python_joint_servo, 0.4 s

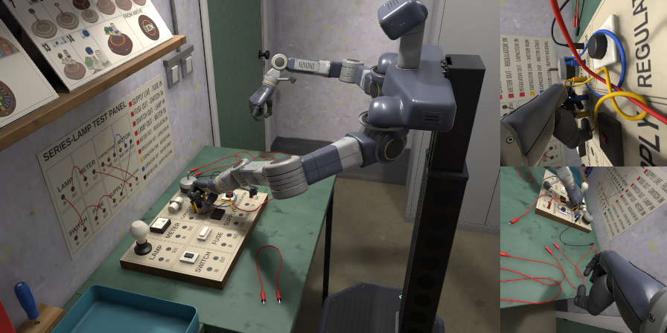R joints 56 85 -79 74 108 -72 -45, 555 -260 160, 0 0 -100, 50 87 0, 10, tips 18 29 106, 18 64 108, 6 43 74, -10 40 66, -21 39 60. L joints 42 85 -115 85 20 -40 31, 650 246 45, 48 53 -70, -74 67 0, 9, tips 17 -30 106, 18 -65 107, 6 -43 72, -10 -41 63, -22 -40 56. Torso joints 574. Base. Camera 80 1294 874, 29 -82 -50, -95 -30 -5
right.servo_j([0.979, 1.487, -1.373, 1.287, 1.881, -1.261, -0.792])
right.gripper.move(0.010)
right.move_thumb(0.018, 0.029, 0.106)
right.move_index(0.018, 0.064, 0.108)
right.move_middle(0.006, 0.043, 0.074)
right.move_ring(-0.010, 0.040, 0.066)
right.move_little(-0.021, 0.039, 0.060)
left.servo_j([0.738, 1.489, -2.009, 1.479, 0.353, -0.698, 0.539])
left.gripper.move(0.009)
left.move_thumb(0.017, -0.030, 0.106)
left.move_index(0.018, -0.065, 0.107)
left.move_middle(0.006, -0.043, 0.072)
left.move_ring(-0.010, -0.041, 0.063)
left.move_little(-0.022, -0.040, 0.056)
torso.move(0.574)
base.move(0.000, 0.000, 0.000)

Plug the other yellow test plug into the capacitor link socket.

right.servo_j([0.980, 1.495, -1.367, 1.289, 1.886, -1.268, -0.788])
right.move_thumb(0.017, 0.029, 0.105)
right.move_index(0.017, 0.064, 0.108)
right.move_middle(0.006, 0.043, 0.073)
left.servo_j([0.759, 1.631, -1.978, 1.583, 0.495, -0.737, 0.507])
left.gripper.move(0.006)
left.move_thumb(0.018, -0.033, 0.105)
left.move_index(0.018, -0.061, 0.105)
left.move_middle(0.006, -0.043, 0.073)
left.move_ring(-0.010, -0.041, 0.065)
left.move_little(-0.022, -0.040, 0.058)
torso.move(0.570)
